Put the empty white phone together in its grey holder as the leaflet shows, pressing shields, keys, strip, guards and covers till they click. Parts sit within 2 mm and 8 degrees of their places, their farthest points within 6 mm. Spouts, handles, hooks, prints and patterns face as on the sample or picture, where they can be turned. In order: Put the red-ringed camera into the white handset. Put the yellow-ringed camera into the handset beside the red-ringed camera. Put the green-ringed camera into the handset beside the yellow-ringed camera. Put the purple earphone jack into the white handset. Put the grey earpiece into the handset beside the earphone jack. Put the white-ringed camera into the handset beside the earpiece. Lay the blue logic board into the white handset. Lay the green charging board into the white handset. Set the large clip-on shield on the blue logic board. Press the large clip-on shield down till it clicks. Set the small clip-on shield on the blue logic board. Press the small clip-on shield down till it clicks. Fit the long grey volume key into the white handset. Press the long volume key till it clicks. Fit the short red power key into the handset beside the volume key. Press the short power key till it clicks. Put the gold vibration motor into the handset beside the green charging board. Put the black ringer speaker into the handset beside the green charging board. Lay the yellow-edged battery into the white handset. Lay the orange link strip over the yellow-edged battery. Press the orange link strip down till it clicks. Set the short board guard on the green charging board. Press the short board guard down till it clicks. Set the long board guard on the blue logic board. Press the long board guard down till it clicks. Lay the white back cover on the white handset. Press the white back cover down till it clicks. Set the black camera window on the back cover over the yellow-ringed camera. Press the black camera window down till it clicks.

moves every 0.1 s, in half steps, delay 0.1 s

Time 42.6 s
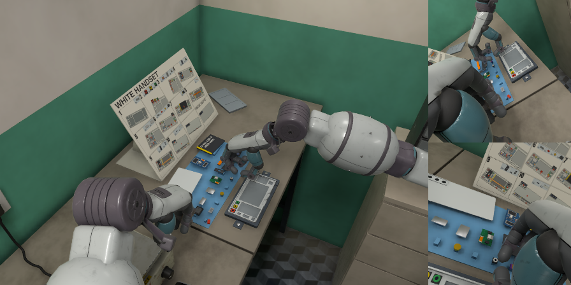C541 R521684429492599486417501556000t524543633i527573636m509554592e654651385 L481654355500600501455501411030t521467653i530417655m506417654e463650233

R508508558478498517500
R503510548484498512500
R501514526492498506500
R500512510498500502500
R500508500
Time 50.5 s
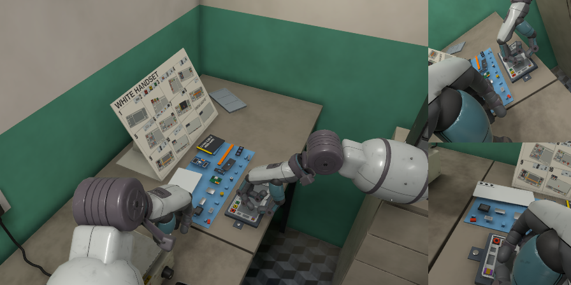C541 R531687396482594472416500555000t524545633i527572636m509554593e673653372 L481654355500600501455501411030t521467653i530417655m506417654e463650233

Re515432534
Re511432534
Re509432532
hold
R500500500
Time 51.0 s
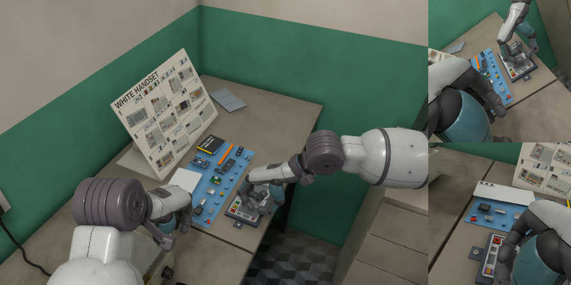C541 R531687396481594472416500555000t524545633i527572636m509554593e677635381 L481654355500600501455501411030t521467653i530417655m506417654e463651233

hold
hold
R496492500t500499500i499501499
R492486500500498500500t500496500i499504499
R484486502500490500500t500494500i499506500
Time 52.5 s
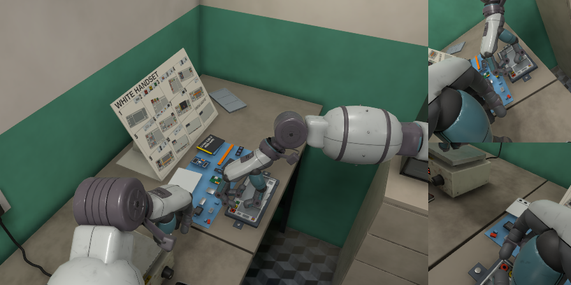C541 R519685398498594466400500506007t524538633i526578636m509554593e658630394 L481654355500600500455500411030t521467653i530417655m506417654e463650233

R470498505500462500500
R470500503500460500500
R472500503500460500500
R472500505500462498500
R472500505500462498500
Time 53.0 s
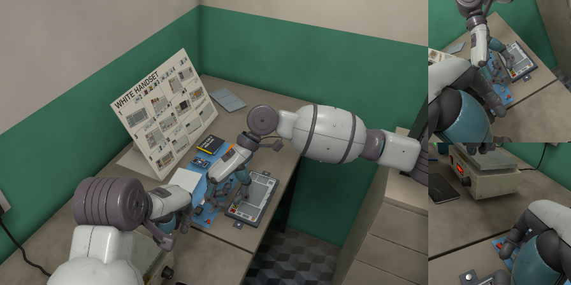C541 R511684398510594468405500470007t524538633i526578636m509554593e639643396 L481654355500600500455500411030t521467653i530417655m506417654e463650233

R470498505500462500500
R470498503500462500500
R472500503500462498500
R472500503500462498500
R470500505502462500500e420490506
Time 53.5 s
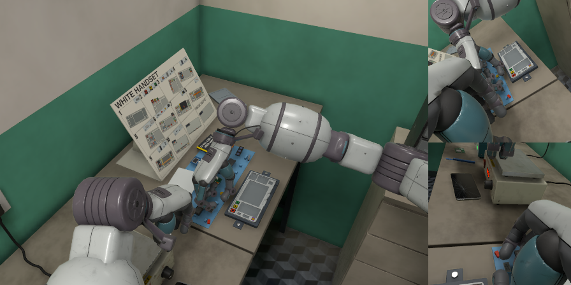C541 R504685399521594473421500439007t524538633i526578636m509554593e617648397 L481654355500600500455500411030t521467653i530417655m506417654e463650233

R470500503502462500500e422484506
R472502503500462500500e424490502
R476510503500468498500
R478510503502476498500
R486510502502488500500
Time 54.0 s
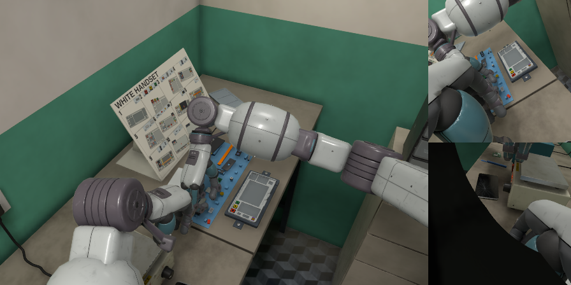C541 R498686401529594481444500417007t524538633i526578636m509554593e598646397 L481655355500600500455500411030t521467653i530417655m506417654e463651233

R496512500
R502506500500500500500
hold
R500500500
hold
R500498500502500502500
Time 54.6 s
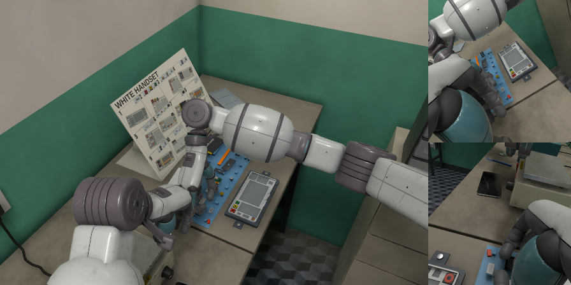C541 R497687401529594482447500415007t524538633i526578636m509554593e594647396 L481654355500600501455501411030t521467653i530417655m506417654e463650233

R502490498508500512500
R502486498513500522500
R502484500517500528500
R498488502517500528500
R496494502517500528500
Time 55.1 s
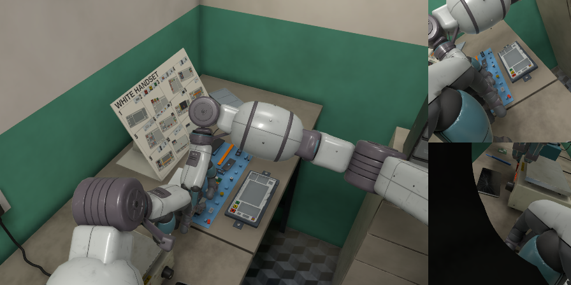C541 R496685401517598490447501415007t524538633i526578636m509554593e601647397 L481654355500600501455501411030t521467653i530417655m506417654e463650233

R494500502515500524500
R498502502508500514500
R500500500502500506500
R500500500
hold
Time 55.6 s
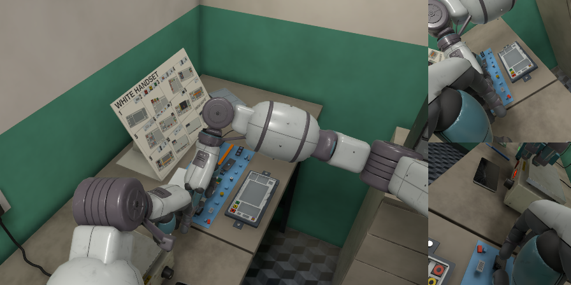C541 R495684402501600500447501415007t524538633i526578636m509554593e610647397 L481654355500600501455501411030t521467653i530417655m506417654e463650233

hold
hold
Re504484508
Re511464518
Re515450524
Re513450524
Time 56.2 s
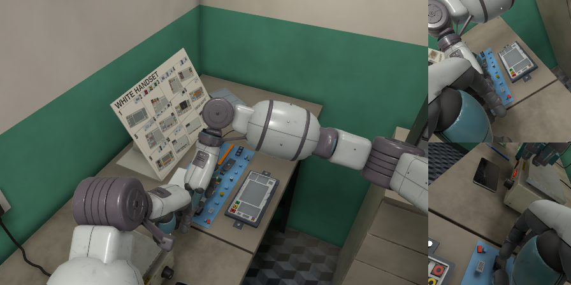C541 R495684402501600500447501415007t524538633i526578636m509554593e611643399 L481654355500600501455501411030t521467653i530417655m506417654e463650233

R500500500e513450522
Re511452520
Re509452518
Re506454516
R502500500e504462512
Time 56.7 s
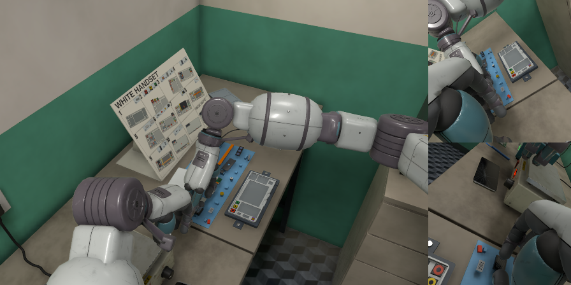C541 R495684402501600501447501415007t524538633i526578636m509554593e613630405 L481654355500600500455500411030t521467653i530417655m506417654e463650233

Re502480506
hold
hold
hold
R500498500
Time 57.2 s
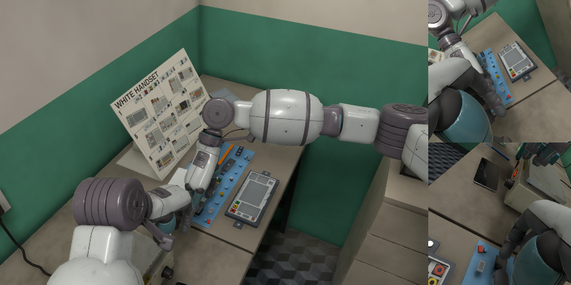C541 R495684402501600500447501415007t524538633i526578636m509554593e614625406 L481654355500600500455501411030t521467653i530417655m506417654e463650233

R500492500
R502486500498500498500
R504488498494500490500
R504496496487500480500
R500506498483500474500
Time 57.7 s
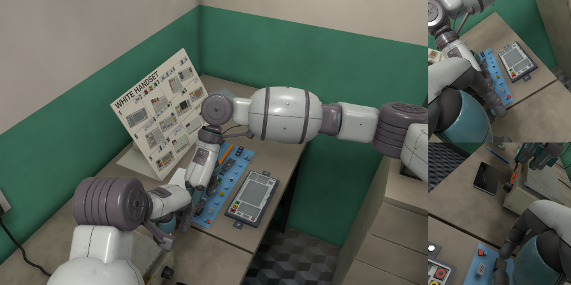C541 R496682401505600497447500415007t524538633i526578636m509554593e613625406 L481654355500600501455501411030t521467653i530417655m506417654e463650233

R496514500481500473500
R496520502483500472500
R496520502485500474500
R498516502489500482500
R498512502
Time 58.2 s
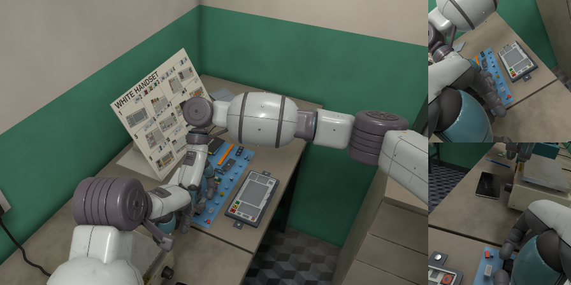C541 R496686401528594482447499415007t524538633i526578636m509554593e599629404 L481654355500600500455500411030t521467653i530417655m506417654e463650233

hold
hold
hold
hold
R506504496
R510506494
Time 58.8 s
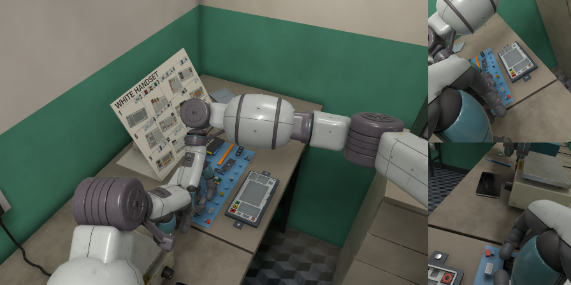C541 R496687401529594482447500415007t524538633i526578636m509554593e596630404 L481654355500600501455501411030t521467653i530417655m506417654e463650233

R512508492502500500500
R510508492
R510510494
R510510494e512496504
R508510496
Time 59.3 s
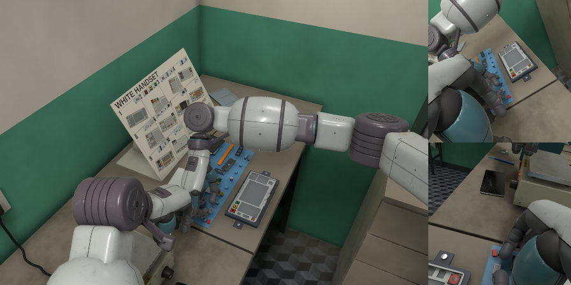C541 R499689399529594483447501415007t524538633i526578636m509554593e600630404 L481654355500600501455501411030t521467653i530417655m506417654e463650233

R504508500
R500504500
hold
Rt500503500i500498500
Rt500506500i500495500
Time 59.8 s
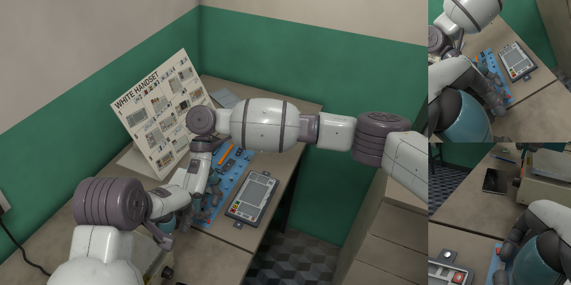C541 R500691399529594482447501415007t524538633i526578636m509554593e601630404 L481654355500600501455501411030t521467653i530417655m506417654e463650233

Ri500495500
Rt500501499i500499499
Rt501502498i501497498m500500497
Rm500499496
Rt501503499
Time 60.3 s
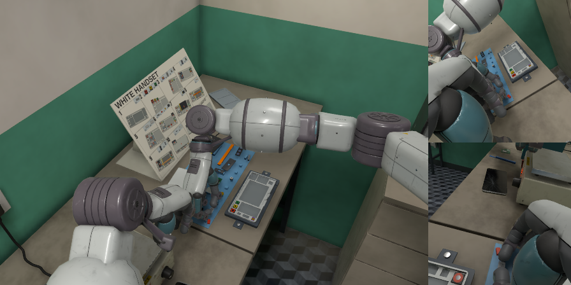C541 R500691399529594482447501415002t524542633i527575635m509554592e601630404 L481654355500600501455501411030t521467653i530417655m506417654e463650233

Rm500500496
Rm500500496
Ri500497499m500500496
Rm500500496
hold
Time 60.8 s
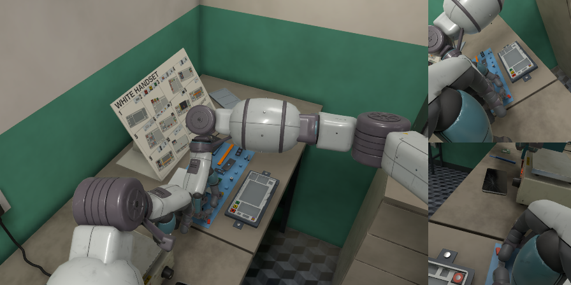C541 R500691399529594482447501415002t524542633i527575635m509554586e601630404 L481654355500600501455501411030t521467653i530417655m506417654e463650233

R500492500t500504499m500501497
R502484500
R506480500500508500500
R510482498500520500500
R516486498500530502500
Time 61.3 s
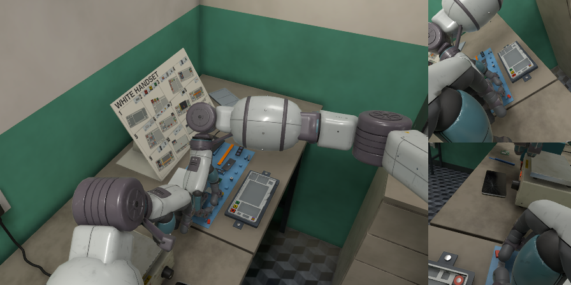C541 R500688399529594482445501416002t524542634i527575636m509555582e602629405 L481654355500600501455501411030t521467653i530417655m506417654e463650233

R520490497500534502500
R524496499498538500500
R524498497498538500500
R524500497500538502500
R522500497500540502500
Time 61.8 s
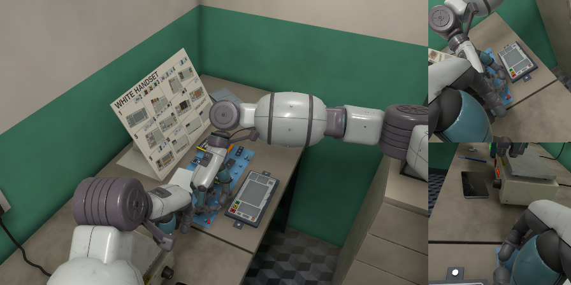C541 R505686398522594474422501437002t524542634i527575636m509555582e619625406 L481654355500600501455501411030t521467653i530417655m506417654e463650233

R524500497498540502500e572462500
R524500495498538500500
R524500497500538500500
R522500497500538502500
R524500497500540502500
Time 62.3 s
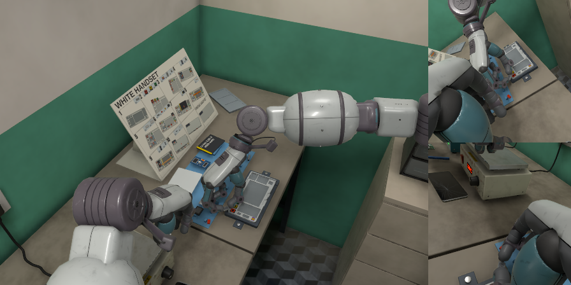C541 R510686397512594468405501467002t524542634i527575636m509555582e636616406 L481654355500600501455501411030t521467653i530417655m506417654e463650233

R524502495500540502500
R524500495500538500500
R524502495500538500500
R524500495500538500500
R524502495500538500500
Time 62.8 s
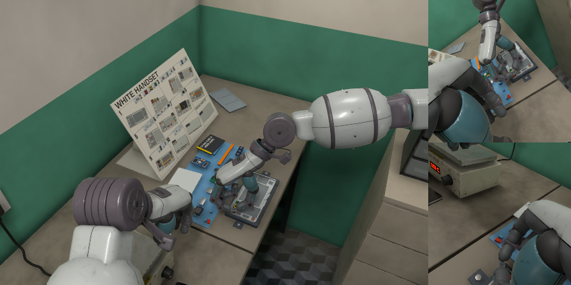C541 R516686396499594466400500502002t524542634i527575636m509555582e651605404 L481654355500600501455501411030t521467653i530417655m506417654e463650233

R524500497500538502500
R524502495500538500500
R524504495500538500500
R520506495500538500500
R518510495500532500500
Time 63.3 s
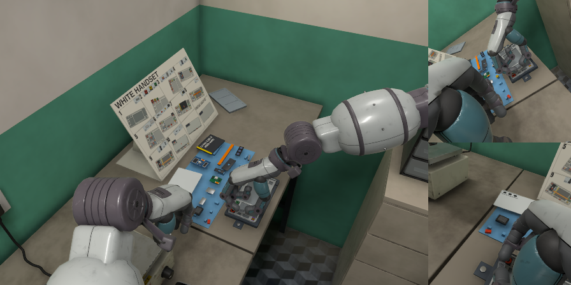C541 R521686395488594468407500536002t524542634i527575636m509555582e659594401 L481654355500600501455501411030t521467653i530417655m506417654e463650233

R514512496500526500500
R508514500
R502512500500506500500
hold
hold
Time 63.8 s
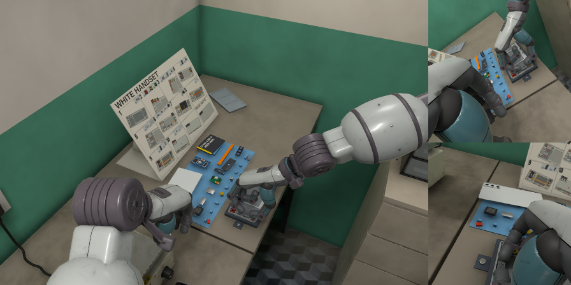C541 R524689394482594471415500553002t524542634i527575636m509555582e662591401 L481654355500600501455501411030t521467653i530417655m506417654e463650233

R500502500
hold
hold
R498502502502498500500
R496504502
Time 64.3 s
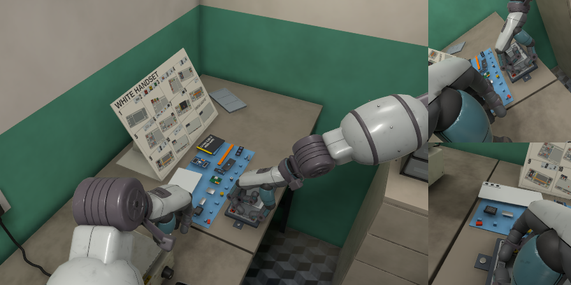C541 R524690394482594471415500553002t524542634i527575636m509555582e661591401 L481654355500600501455501411030t521467653i530417655m506417654e463650233

R496506500
R498506500
hold
hold
hold
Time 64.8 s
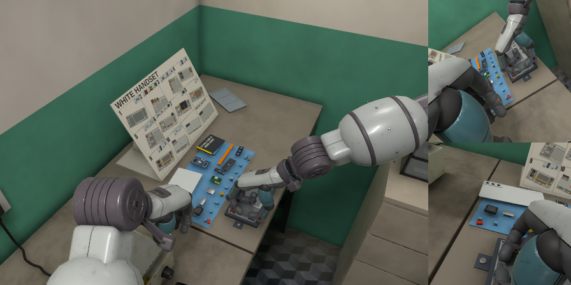C541 R523691394482594472415500552002t524542634i527575636m509555582e661593401 L481654355500600500455501411030t521467653i530417655m506417654e463650233

hold
hold
R502500500
hold
hold
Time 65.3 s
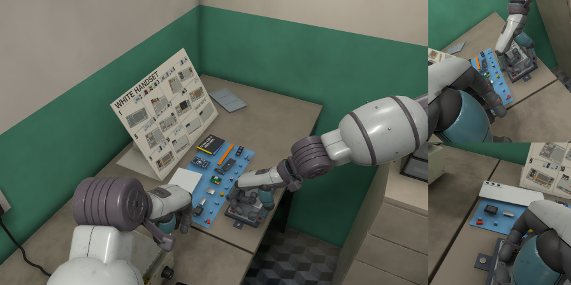C541 R524691394482594472415500552002t524542634i527575636m509555582e661592401 L481654355500600500455501411030t521467653i530417655m506417654e463650233

R500500498
hold
R500500500
hold
hold
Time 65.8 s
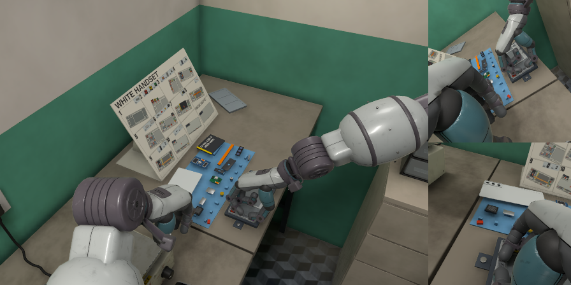C541 R524691394482594472415500552002t524542634i527575636m509555582e661592401 L481654355500600500455501411030t521467653i530417655m506417654e463650233

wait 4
Rm500500499
Rt500501499i500499499
Rt500499500i500501500m500500501
R500494500m500500501
R502486502t500499500i500501500
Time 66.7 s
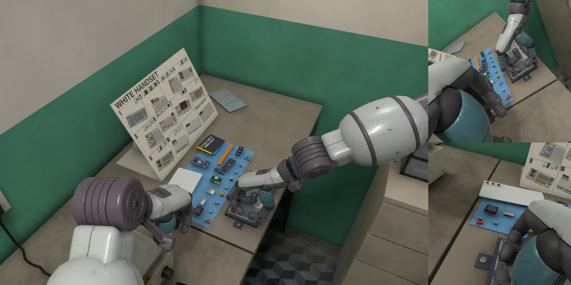C541 R524691394482594472415500552002t524542633i527575635m509555581e661592401 L481654355500600500455501411030t521467653i530417655m506417654e463650233

R506482508t500499500i500501500m500500504
R512486516t500499500m500500507
R513492518m500500507
R510498514m500500506
Rm500500504
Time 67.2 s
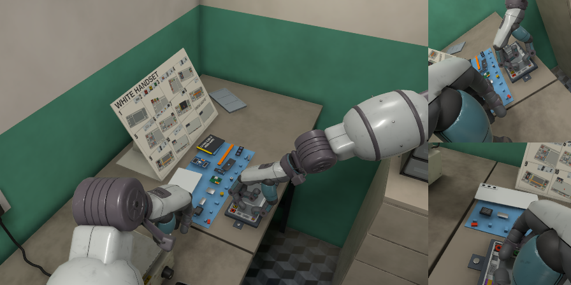C541 R526688397482594472415500552004t524541633i527576636m509554588e663589400 L481654355500600501455501411030t521467653i530417655m506417654e463650233

R502500502
R500500500m500500502
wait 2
R500494500
R500484502
R498474516504500498500
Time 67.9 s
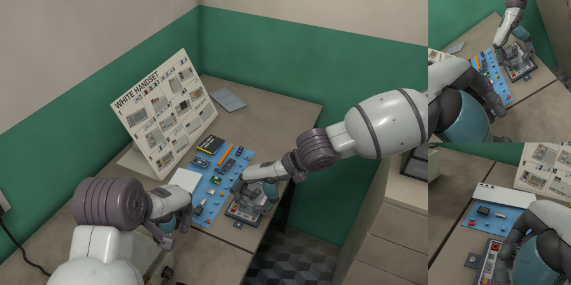C541 R526687398482594472415500552004t524541633i527576636m509554593e663588400 L481654355500600500455501411030t521467653i530417655m506417654e463650233

R495468532508498496500
R492468550510496494500
R488468562514496492500
R486468570516496492500
R486466572516496492500
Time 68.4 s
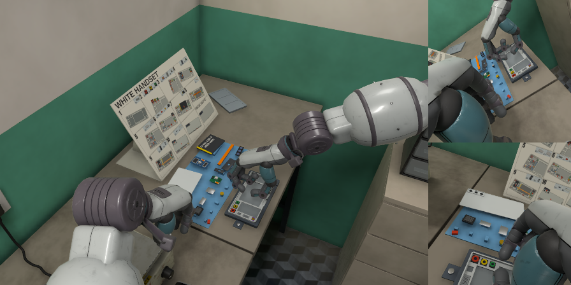C541 R525680408487597478414499551004t524541633i527576636m509554593e663587400 L481654355500600501455501411030t521467653i530417655m506417654e463650233

R488466572516496490500
R488468570516496490500
R490472562518496491500
R491478548518496491500
R493486530514496492500
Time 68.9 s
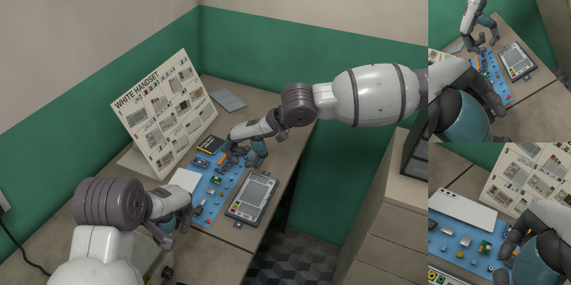C541 R522671427495600492412500547004t524541633i527576636m509554593e659592402 L481654355500600500455500411030t521467653i530417655m506417654e463650233

R495490518512496494500
R498496508508498496500
hold
hold
hold
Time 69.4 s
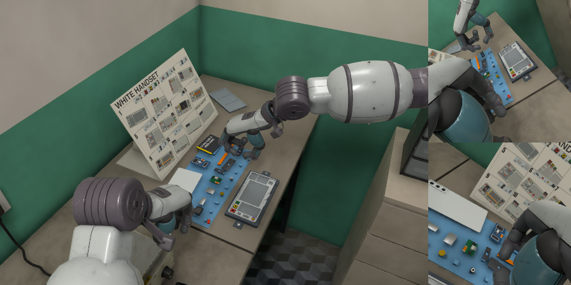C541 R521669432500600500411500545004t524541633i527576636m509554593e657595403 L481654355500600500455501411030t521467653i530417655m506417654e463650233

R498500498
R496500498
R490498496502498500500
R486496492502496500500
R480496489502496500500
R478496489502496500500
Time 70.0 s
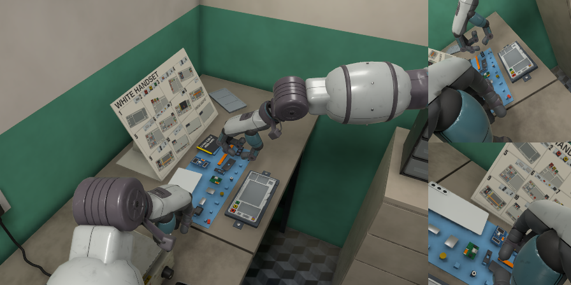C541 R519669431500600501410500544004t524541633i527576636m509554593e655596403 L481654355500600500455500411030t521467653i530417655m506417654e463650233

R474496487500494500500e482530505
R474494487500494500500e484540502
R476496487502494500500e486544500
R478494489502496502500e486546498
R480494489502496502500e484544498
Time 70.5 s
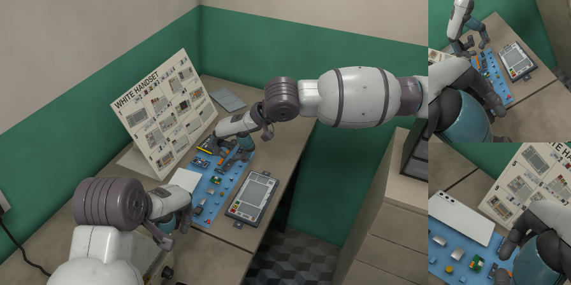C541 R513668427500600502408499540004t524541633i527576636m509554593e651604404 L481654355500600500455500411030t521467653i530417655m506417654e463650233

R486498490e490552494
R492498496e492554492
Re496556488
R506502504498500500500e500554486
R512502508498502500500e502552484
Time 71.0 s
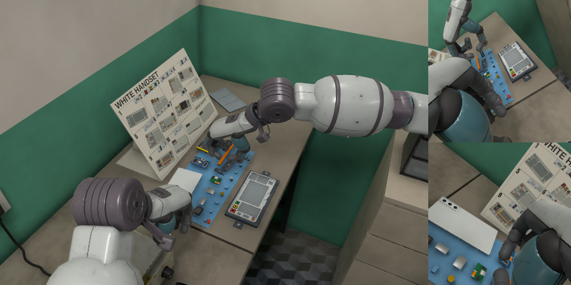C541 R510667426499600503408498538004t524541633i527576636m509554593e649618402 L481655355500600500455501411030t521467653i530417655m506417654e463650233

R518506511498504500500e507552482
R522504513500506500500e509548480
R526506513500506500500e509542480
R528504513498506498500e511538480
R528508513e509534482
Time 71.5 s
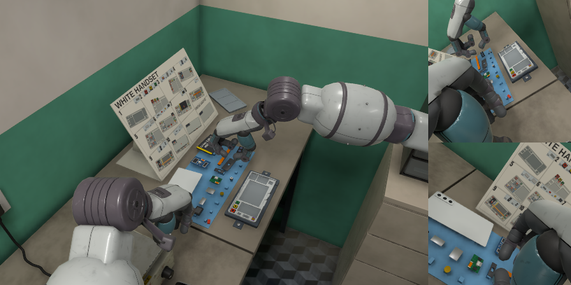C541 R515668429499600501409498541004t524541633i527576636m509554593e651630397 L481654355500600501455501411030t521467653i530417655m506417654e463650233

R524506513500504498500e510526486
R520506509500504498500e510520488
R514502506e506512492
R508500504
hold
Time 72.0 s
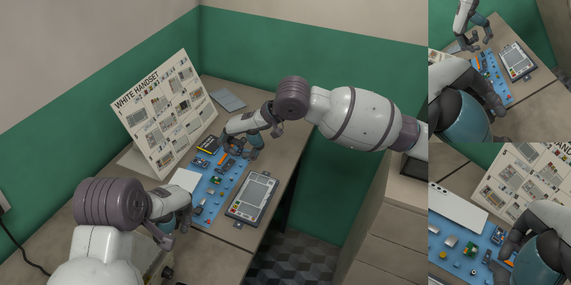C541 R521669432500600500410500545004t524541633i527576636m509554593e654637393 L481654355500600501455501411030t521467653i530417655m506417654e463650233

hold
R498500500500502500500i500499500
R498492500t500501500
R494488500t500503499i500497499m500500498
R484498500496502504500t500501500i500498500m499500500
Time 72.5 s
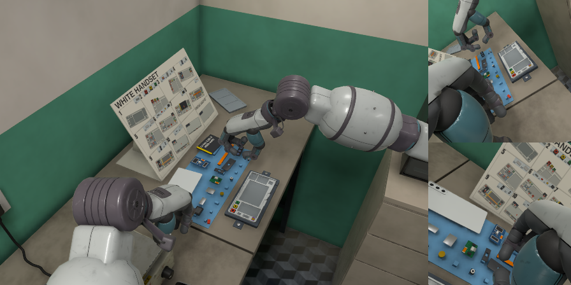C541 R521668432500600500411500545004t524541633i527576636m509554593e654637393 L481654355500600500455501411030t521467653i530417655m506417654e463650233

R478518501490504508500t500501499i500499499
R484538502484508514500t501503499i501497499m500500498
R496546506481510519500t500499500i500499500m500500501
R504552504481510519500t500501500i500498500m500500499
R504552504481510519500t500499501i500501501m500500502
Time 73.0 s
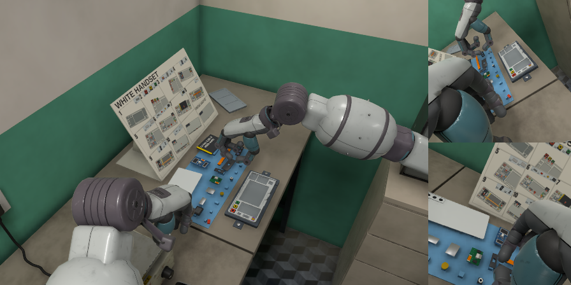C541 R518675432489599488414496551000t524543633i527573635m508554592e652644390 L481654355500600501455501411030t521467653i530417655m506417654e463650233

R502552502484510516500m500500501
R502548502488508512500
R502532502494504506500
R500520500
R500508500
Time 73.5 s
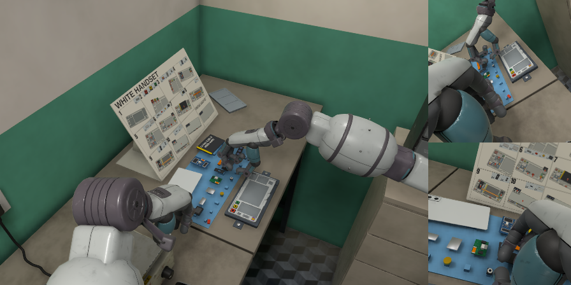C541 R518686432478595478418493557001t524543633i527573635m508554593e654655382 L481654355500600501455501411030t521467653i530417655m506417654e463650233

hold
hold
hold
R496502496
R494506492
R492508488
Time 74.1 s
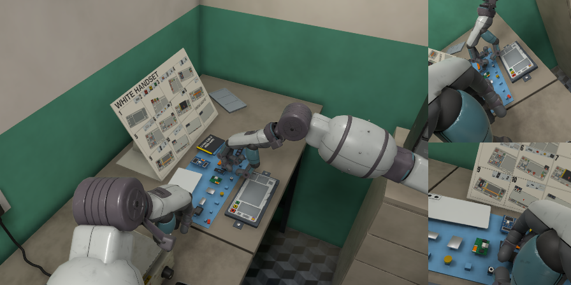C541 R517687431478595479418494557001t524543633i527573635m508554593e654655382 L481654355500600500455501411030t521467653i530417655m506417654e463650233

R494508490
R494510490
R494510492
R496510494
R498508498
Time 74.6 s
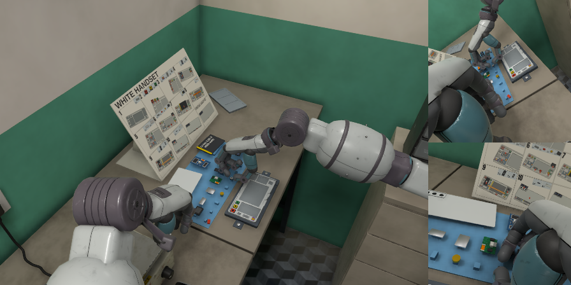C541 R516690429478595479418493557001t524543633i527573635m508554593e653657381 L481654355500600500455500411030t521467653i530417655m506417654e463650233

hold
hold
R500500500t500502500i500498500
Rt500505500i500495500
Rt500505500i500495500
Rt500504500i500495500
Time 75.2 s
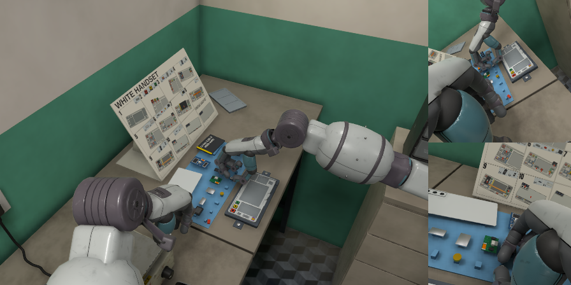C541 R516691429478595479418493557000t524545633i527571636m508554593e653658381 L481654355500600501455501411030t521467653i530417655m506417654e463650233

Rt500500499i500499499
Rt501502498i501497498m500500498
Rt501503498i501496497m500499496
hold
Rm500500496
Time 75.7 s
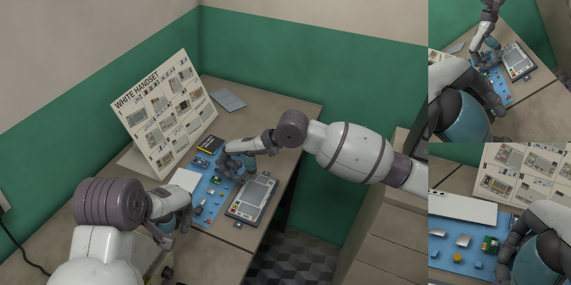C541 R516691429478595479418494557000t524546633i527569636m508554591e653658381 L481654355500600500455501411030t521467653i530417655m506417654e463650233

R500498500t500504498m500500496
R500492500m500500496
R500482496m500500496
R501476480498500500500
R505476462498498498500m500501497
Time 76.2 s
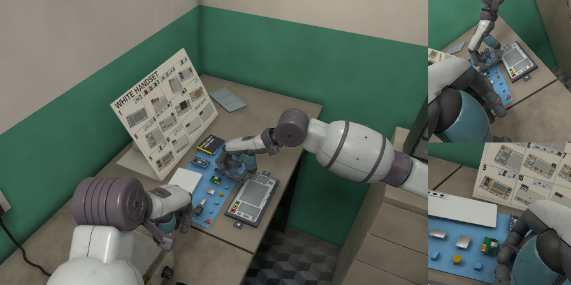C541 R516689429478595479418493557000t524546633i527569636m508554585e653657381 L481654355500600500455501411030t521467653i530417655m506417654e463650233

R506486444498498496500
R508494432
R508500426496498498500m500501498
R508500426496498496500
R506500426
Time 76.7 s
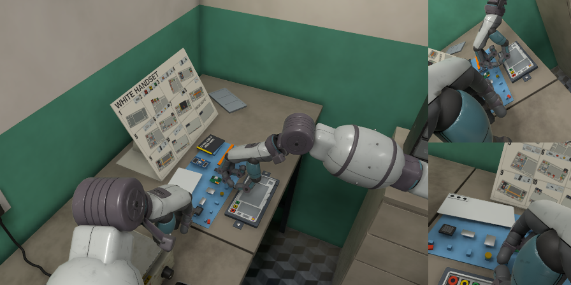C541 R517686414480595477417496556000t524546633i527569636m509555582e658657379 L481654355500600501455501411030t521467653i530417655m506417654e463650233

R506502428498498496500
R506508440e510514484
R505514458498498498500e506516484
R503518476496500498500
R500514492
